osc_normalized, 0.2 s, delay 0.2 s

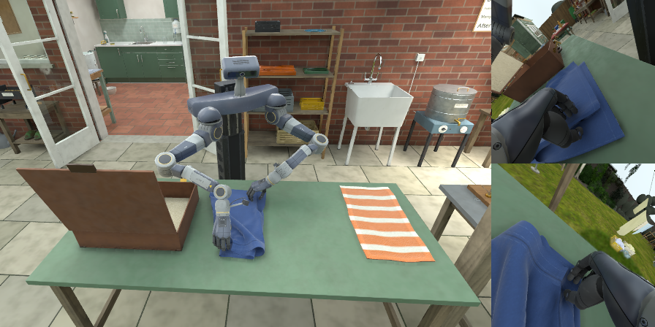R 525 -365 821, 2 -1 -100, 86 -52 2, 17, tips 15 28 125, 21 60 125, 4 61 125, -13 55 122, -28 57 109. L 311 -74 821, -7 -12 -99, 54 83 -14, 29, tips 15 -26 124, 21 -69 126, 4 -70 126, -12 -68 122, -28 -71 109. Base. Camera 1283 -702 1744, -74 43 -52, 51 86 -2

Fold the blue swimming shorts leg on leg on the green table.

[0.000, 0.000, 0.000, 0.000, 0.000, 0.000, 0.71, 0.000, 0.000, 0.000, 0.000, 0.000, 0.000, 0.000, 0.000, 0.000, 0.000, 0.000, 0.000, 0.000, 0.000, 0.000, 0.000, 0.000, 0.000, 0.000, 0.000, 0.000, 0.52, 0.001, 0.010, 0.002, 0.000, -0.004, -0.001, 0.000, 0.010, -0.004, -0.002, -0.029, 0.000, 0.000, -0.020, 0.000, 0.000, 0.000, 0.000]
